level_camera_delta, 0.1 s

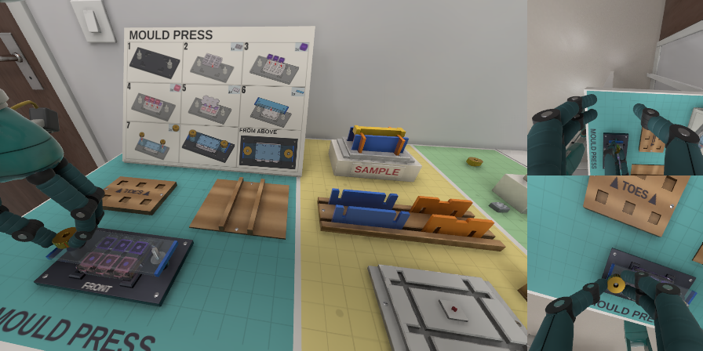R -244 193 158, 0 100 0, 97 0 24, 18, tips 0 -18 146, 12 16 147, -12 17 146. L -428 103 174, -1 100 0, 15 0 99, 50, tips 0 34 146, 12 -33 146, -12 -32 146. Base. Head -12 34. Camera 241, 0 57 82, 100 0 0

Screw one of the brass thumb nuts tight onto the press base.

R500500500500476500503t500498500i500502500m500502500 L500500500500500500501t500500500i500500500m500500500 B500500500
